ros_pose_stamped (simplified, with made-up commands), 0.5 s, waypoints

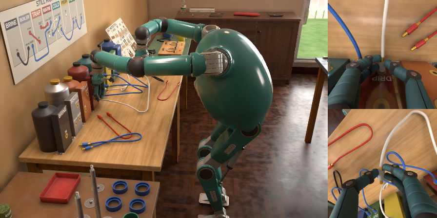R 456 -73 148, 4 -2 -100, 58 81 1, 7, tips 0 -16 145, 12 8 146, -12 10 146. L 664 99 68, 7 0 -100, 1 100 0, 7, tips 0 12 144, 12 -10 146, -12 -13 146. Base. Camera 87 1662 821, 13 -88 -45, -99 -13 -2
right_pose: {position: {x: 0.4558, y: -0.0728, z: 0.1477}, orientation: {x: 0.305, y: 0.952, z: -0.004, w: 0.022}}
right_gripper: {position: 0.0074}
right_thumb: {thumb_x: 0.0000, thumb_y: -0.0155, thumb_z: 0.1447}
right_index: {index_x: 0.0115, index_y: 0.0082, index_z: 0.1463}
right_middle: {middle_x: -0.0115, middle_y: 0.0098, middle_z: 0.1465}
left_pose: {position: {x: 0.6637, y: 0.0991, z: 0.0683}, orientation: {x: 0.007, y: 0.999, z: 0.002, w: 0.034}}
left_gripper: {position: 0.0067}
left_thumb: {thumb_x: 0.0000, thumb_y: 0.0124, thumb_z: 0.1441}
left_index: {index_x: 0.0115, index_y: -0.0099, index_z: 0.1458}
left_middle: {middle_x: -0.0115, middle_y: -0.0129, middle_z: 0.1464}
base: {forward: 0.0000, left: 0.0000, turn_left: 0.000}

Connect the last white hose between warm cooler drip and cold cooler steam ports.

right_pose: {position: {x: 0.4572, y: -0.0730, z: 0.1470}, orientation: {x: 0.301, y: 0.954, z: -0.001, w: 0.019}}
right_gripper: {position: 0.0000}
right_thumb: {thumb_x: 0.0000, thumb_y: 0.0096, thumb_z: 0.1323}
right_index: {index_x: 0.0115, index_y: -0.0098, index_z: 0.1370}
right_middle: {middle_x: -0.0115, middle_y: -0.0109, middle_z: 0.1366}
left_pose: {position: {x: 0.6746, y: 0.0990, z: 0.0693}, orientation: {x: 0.006, y: 0.999, z: 0.002, w: 0.040}}
left_gripper: {position: 0.0000}
left_thumb: {thumb_x: 0.0000, thumb_y: -0.0182, thumb_z: 0.1245}
left_index: {index_x: 0.0115, index_y: 0.0152, index_z: 0.1319}
left_middle: {middle_x: -0.0115, middle_y: 0.0142, middle_z: 0.1323}
base: {forward: 0.0001, left: 0.0000, turn_left: 0.000}
